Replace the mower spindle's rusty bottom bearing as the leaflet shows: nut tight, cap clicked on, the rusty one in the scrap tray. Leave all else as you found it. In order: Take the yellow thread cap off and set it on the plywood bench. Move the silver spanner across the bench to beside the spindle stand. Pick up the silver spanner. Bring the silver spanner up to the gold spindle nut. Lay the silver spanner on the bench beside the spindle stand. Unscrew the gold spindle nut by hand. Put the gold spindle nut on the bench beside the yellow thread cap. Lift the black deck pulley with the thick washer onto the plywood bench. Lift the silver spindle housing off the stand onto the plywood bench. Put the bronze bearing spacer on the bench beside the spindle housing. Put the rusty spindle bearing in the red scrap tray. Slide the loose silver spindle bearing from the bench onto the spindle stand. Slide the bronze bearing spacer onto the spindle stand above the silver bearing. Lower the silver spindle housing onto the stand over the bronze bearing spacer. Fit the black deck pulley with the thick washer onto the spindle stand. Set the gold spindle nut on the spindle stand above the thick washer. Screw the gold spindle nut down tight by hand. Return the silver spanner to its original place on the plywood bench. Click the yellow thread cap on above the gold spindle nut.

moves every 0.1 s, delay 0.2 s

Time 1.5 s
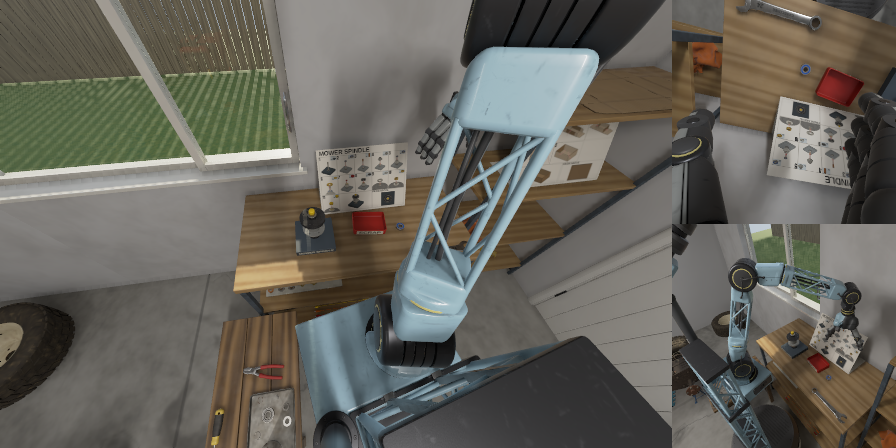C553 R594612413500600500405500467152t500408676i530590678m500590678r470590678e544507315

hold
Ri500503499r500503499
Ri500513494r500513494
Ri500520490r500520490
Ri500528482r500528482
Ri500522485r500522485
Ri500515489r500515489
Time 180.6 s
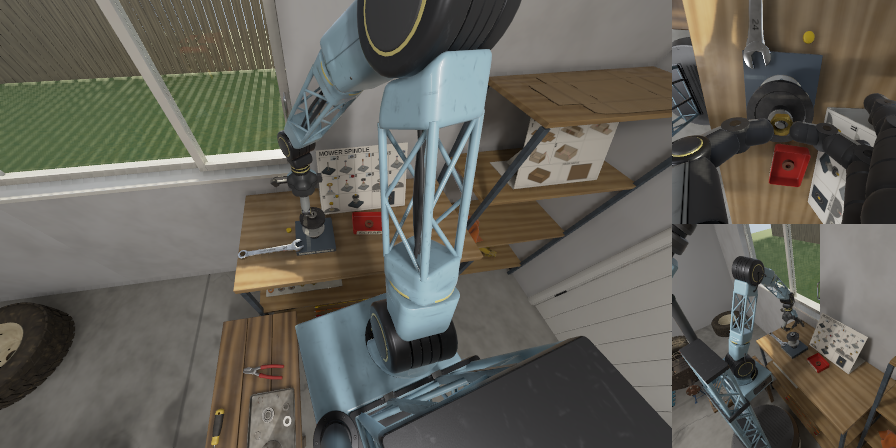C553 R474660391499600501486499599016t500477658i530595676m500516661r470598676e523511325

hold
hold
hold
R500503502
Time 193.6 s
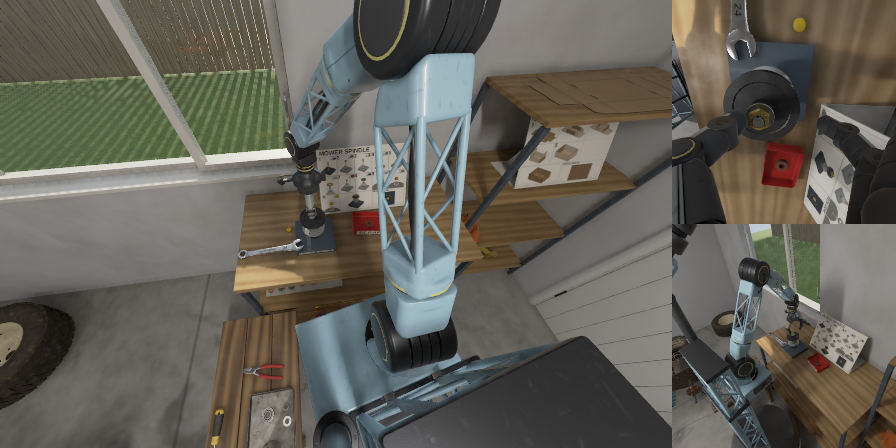C553 R475665399501600500487500599079t500446676i530625657m500549678r470623659e523515332

R490500514t500505500e499506512
R498500517t500506500
R506501518
R513501515
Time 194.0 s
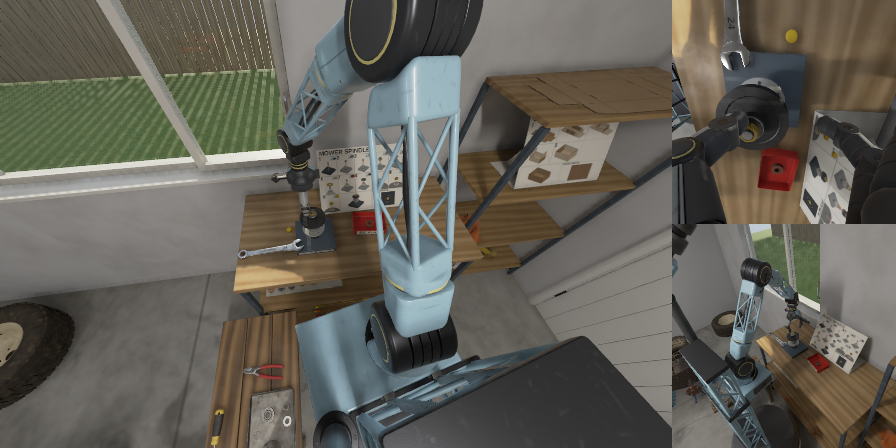C553 R470665402501600500487501599078t500447676i530625657m500549678r470623659e521517336

R518501509
R522501503t500499500
R520500496t500497500
R516500489t500495500
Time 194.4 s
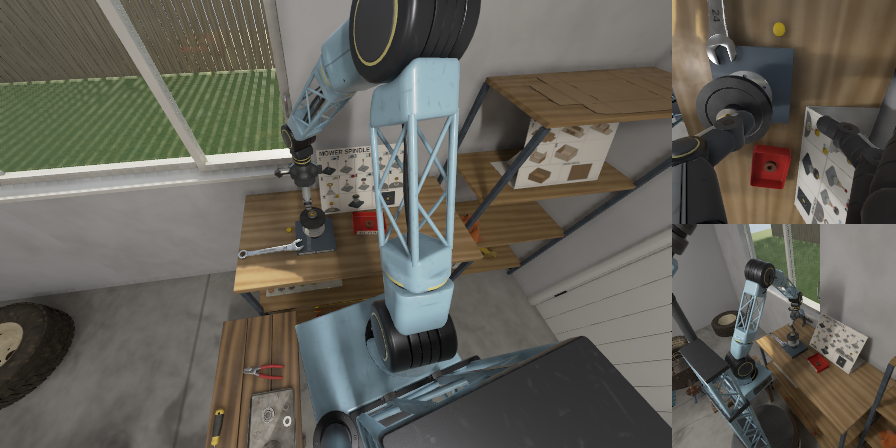C553 R473665408501600499487501599071t500454676i530625657m500549678r470623659e522518339

R511500484t500493500
R504500481t500490501
R495500481t500489501
R487501484t500490501
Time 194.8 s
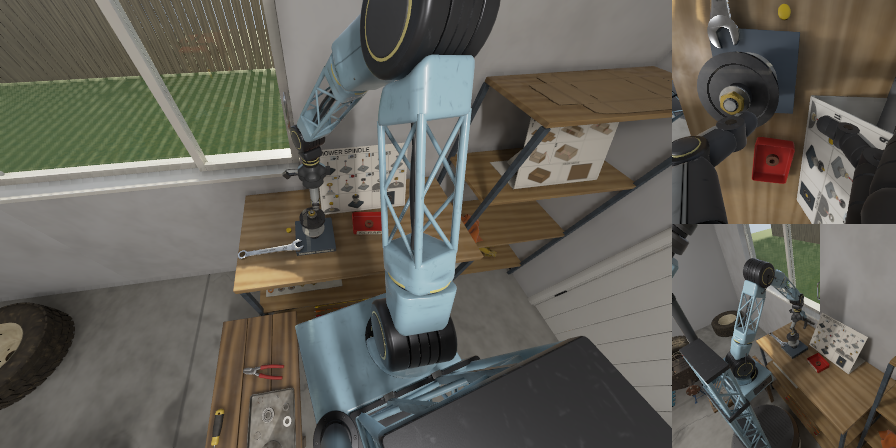C553 R480665405500600500487500599069t500457675i530625657m500549678r470623659e525516335

R484502488t500491500
R489502494t500496500
Rt500499500
Rt500503500
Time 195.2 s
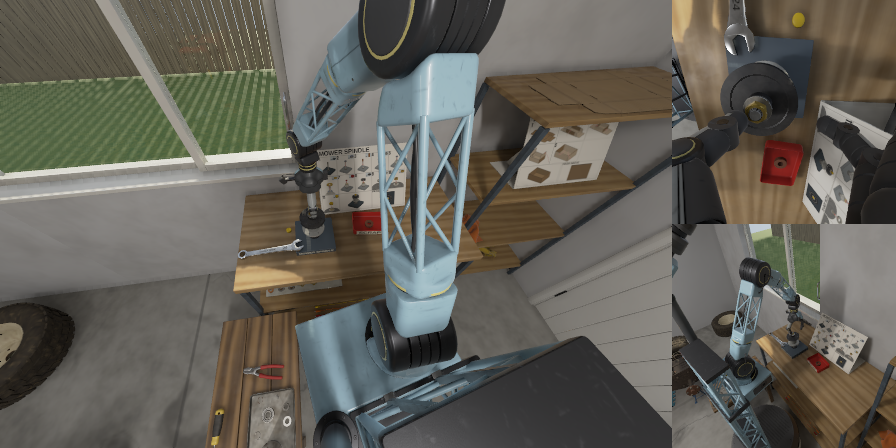C553 R476665399501600500486500599080t500445676i530625657m500549678r470623659e524515333

Rt500504500
R498500501t500505500
R491500502
R485500505t500505500
